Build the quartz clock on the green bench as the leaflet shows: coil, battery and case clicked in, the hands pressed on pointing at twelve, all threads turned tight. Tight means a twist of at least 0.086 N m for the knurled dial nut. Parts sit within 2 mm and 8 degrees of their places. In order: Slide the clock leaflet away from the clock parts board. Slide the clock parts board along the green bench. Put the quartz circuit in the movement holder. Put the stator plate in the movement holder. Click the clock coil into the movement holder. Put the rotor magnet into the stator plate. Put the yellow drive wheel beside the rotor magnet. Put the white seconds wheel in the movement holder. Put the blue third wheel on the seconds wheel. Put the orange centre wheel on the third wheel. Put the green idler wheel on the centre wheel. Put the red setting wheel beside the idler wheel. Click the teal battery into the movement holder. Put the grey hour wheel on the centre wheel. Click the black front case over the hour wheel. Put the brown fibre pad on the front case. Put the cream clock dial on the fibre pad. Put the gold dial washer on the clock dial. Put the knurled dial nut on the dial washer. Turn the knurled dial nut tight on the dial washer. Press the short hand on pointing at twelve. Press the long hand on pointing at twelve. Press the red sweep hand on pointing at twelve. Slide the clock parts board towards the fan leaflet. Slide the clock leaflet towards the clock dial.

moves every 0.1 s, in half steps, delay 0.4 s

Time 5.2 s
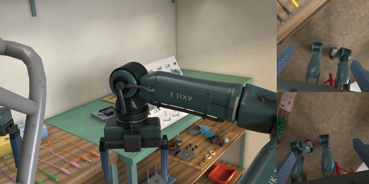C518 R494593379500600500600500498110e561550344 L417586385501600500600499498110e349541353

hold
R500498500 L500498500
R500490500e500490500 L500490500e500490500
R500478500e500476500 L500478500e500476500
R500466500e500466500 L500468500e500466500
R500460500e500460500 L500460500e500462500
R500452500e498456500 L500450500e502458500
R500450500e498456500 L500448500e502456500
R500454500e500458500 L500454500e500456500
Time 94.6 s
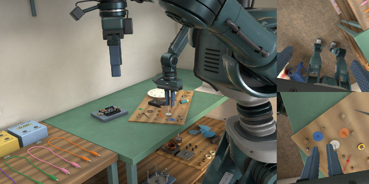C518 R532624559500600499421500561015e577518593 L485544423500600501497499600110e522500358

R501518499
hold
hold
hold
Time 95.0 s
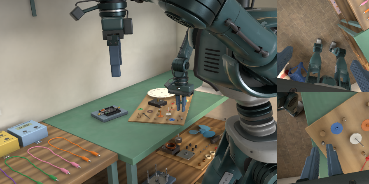C518 R544629555500600499419501559015e577517593 L485544423500600501497499600110e522500358

hold
hold
R499500501
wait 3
R501514501
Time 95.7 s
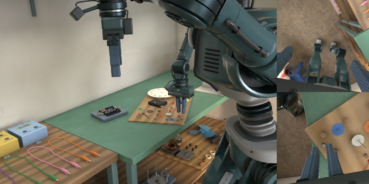C518 R544631555500600499419501559015e575519593 L485544423500600501497499600110e522500358

R501526501
R500528500
R500524500
R501518499
R500514500
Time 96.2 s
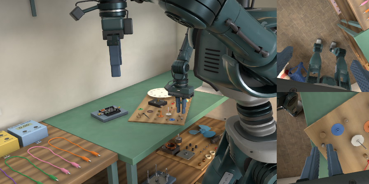C518 R544633556500600499419501559015e575520593 L485544423500600501497499600110e522500358

R500510500
hold
hold
R500500500500500500497
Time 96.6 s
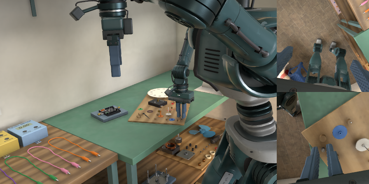C518 R544637555500600499419501559015e572524595 L485544423500600501497499600110e522500358

hold
R500500500500500500497
hold
R500500500500500500497
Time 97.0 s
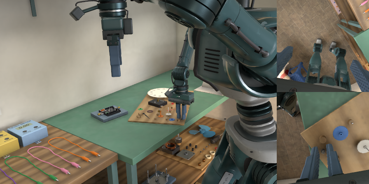C518 R544639555500600499419501559015e572526595 L485544423500600501497499600110e522500358

hold
hold
hold
hold
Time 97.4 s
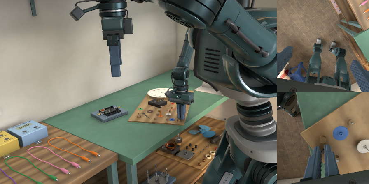C518 R544639555500600499419501559008e572526595 L485544423500600501497499600110e522500358

hold
R501500499
hold
hold
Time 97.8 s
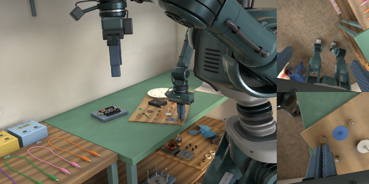C518 R544639555500600499419501559003e572526595 L485544423500600501497499600110e522500358

hold
R500484500
R499464501
R489444503501502501500
R475436507501504501500e532456486
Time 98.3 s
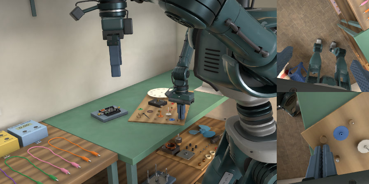C518 R544639555500600499419501559004e572526595 L485544423500600501497499600110e522500358

R443448518500506500500e515482492
R409468528499508499500e493516505
R387484532499508499500
R380494534500508500500
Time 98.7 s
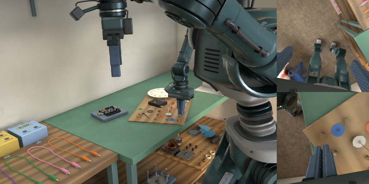C518 R543632556500600499419500559004e575519593 L485544423500600501497499600110e522500358

R378500535501510501500
R378500535500510503500
R378500535499508501500
R377500537500508500500
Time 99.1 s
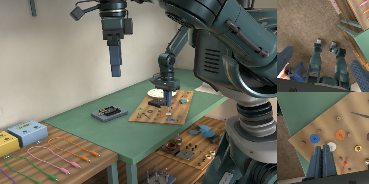C518 R529624560500600499422501563004e575521594 L485544423500600501497499600110e522500358

R378502535501508501500
R378502535501508501500e418566477
R377500537501508501500e409560466
R379500538503508500500e403556455
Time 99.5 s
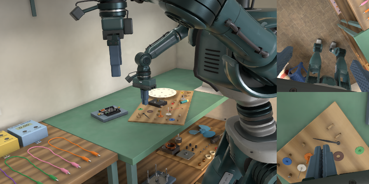C518 R499624569500600498427501568004e563537595 L485544423500600501497499600110e522500358

R390506535503508500500e406542449
R399510530503508503500
R426526525503506503500
R453542516504506501500
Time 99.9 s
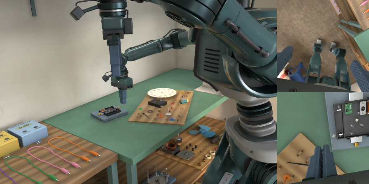C518 R472623576500600497431502573004e545553590 L485544423500600501497499600110e522500358

R478542510
R493532507
R500518506
hold
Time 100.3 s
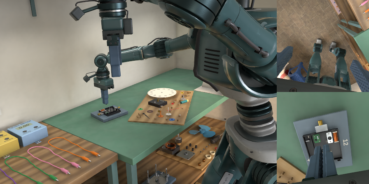C518 R451626582500600497435503576004e526560579 L485544423500600501497499600110e522500358

hold
R500500500
hold
R500502500
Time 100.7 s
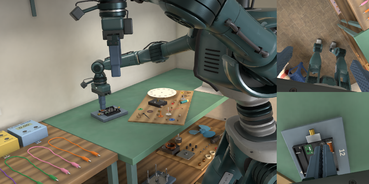C518 R448633583500600498437501577004e522563575 L485544423500600501497499600110e522500358

R499502501
R499502501
R500502500
hold
R500502500
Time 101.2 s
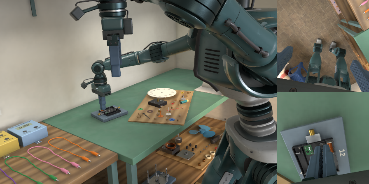C518 R448634583500600499437501577004e522563575 L485544423500600501497499600110e522500358

hold
hold
hold
hold
hold
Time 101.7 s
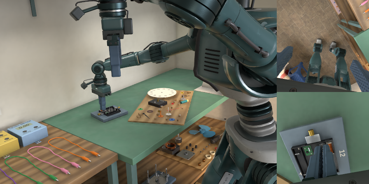C518 R448634583500600499437501577004e522563574 L485544423500600501497499600110e522500358

R499502501
hold
R500500500
R500500500
R500502500
R500504500
R500504500
R500504500
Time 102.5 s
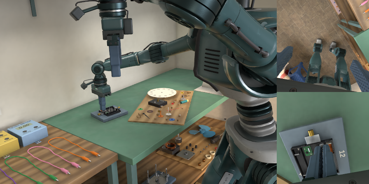C518 R448634583500600499437501577004e521564574 L485544423500600501497499600110e522500358

hold
hold
hold
R500502500500500500506
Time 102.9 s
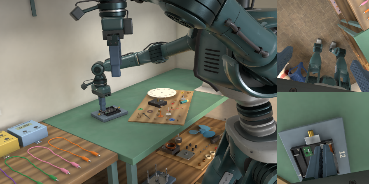C518 R448635583500600499437501577004e521564574 L485544423500600501497499600110e522500358

hold
hold
hold
hold
hold
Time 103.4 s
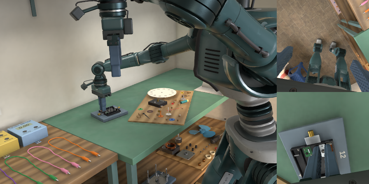C518 R448635583500600499437501577009e521564574 L485544423500600501497499600110e522500358

R500484500500500500507
R503466503500502500500
R517454511500510500500
R536454522500518500500
R564468540500524500500
R585486553497528500500
R598496562497532500500
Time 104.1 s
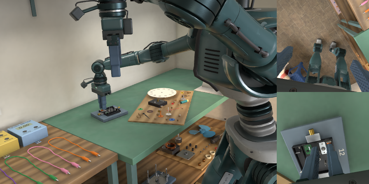C518 R449632583500600499437501578016e522563575 L485544423500600501497499600110e522500358

R603500565500534500500
R606500565500536500500
R606500565499536499500
R606500565499534499500
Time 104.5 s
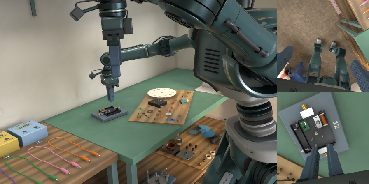C518 R461625591499600499451501587016e536558586 L485544423500600501497499600110e522500358

R605500566500534500500
R605498566500534500500
R605498566499534499500
R606500565499534499500e539448495
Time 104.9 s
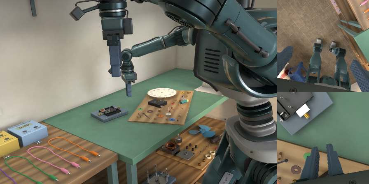C518 R484625606499600499476501597016e555546594 L485544423500600501497499600110e522500358

R605500566500534500500e538460494
R605500566500534500500
R608500566500534500500
R605500566500534500500
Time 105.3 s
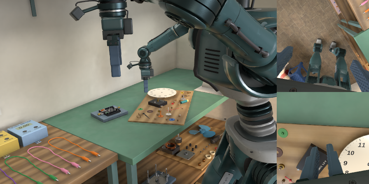C518 R504625618499600499499501600016e567530595 L485544423500600501497499600110e522500358

R603498565501532499500
R598502559500530497500
R585506553500528500500
R564520540500524500500
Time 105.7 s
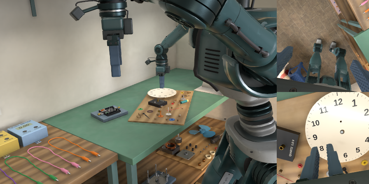C518 R527625633499600499525502597016e573523594 L485544423500600501497499600110e522500358

R545532528501518499500
R523534516501510499500
R509528505500506500500
R500516500
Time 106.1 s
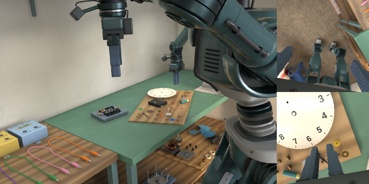C518 R551626648499600499550502587016e576524594 L485544423500600501497499600110e522500358

hold
hold
R499514499
R499526499
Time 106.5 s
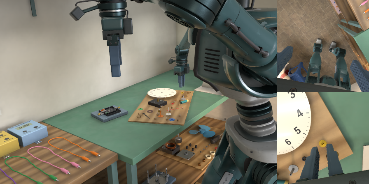C518 R557632652499600499558502581016e573530595 L485544423500600501497499600110e522500358

R497530500
R499524501
R499518501501500499500
R500514500
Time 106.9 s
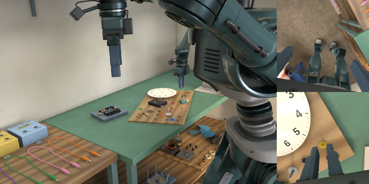C518 R557634652499600499558501581016e573532595 L485544423500600501497499600110e522500358

R500508500
R500504500
R500502500
hold
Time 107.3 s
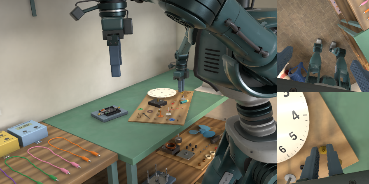C518 R557639652499600499558501581016e569536596 L485544423500600501497499600110e522500358

hold
R500500500500500500497
R500500500500500500496
hold
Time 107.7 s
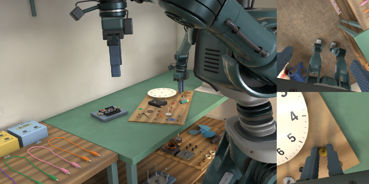C518 R557641652499600499558501581016e569537596 L485544423500600501497499600110e522500358

hold
hold
R500500500500500500497
hold
R500500500500500500497
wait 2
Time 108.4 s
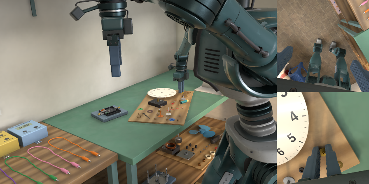C518 R557641652499600500558501581012e569537596 L485544423500600501497499600110e522500358

hold
hold
R500482500500500500508
R499464499500498500500
